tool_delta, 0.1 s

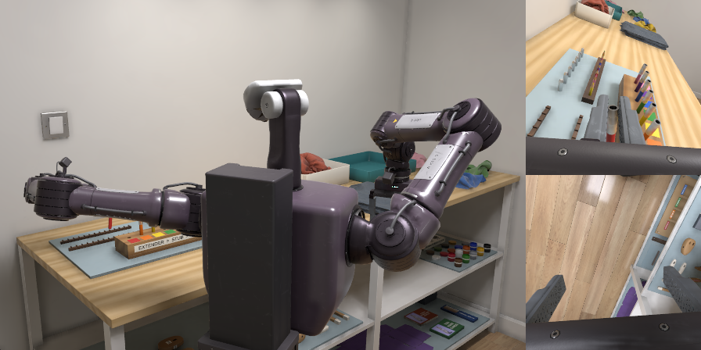R 363 480 1386, 0 100 0, -91 0 41, 110. L -460 455 1549, 75 26 61, 66 -25 -71, 11. Base. Camera 621, 0 24 97, 100 0 0

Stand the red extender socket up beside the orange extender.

R500500500500500500500 L496542501482513517489 B500500500
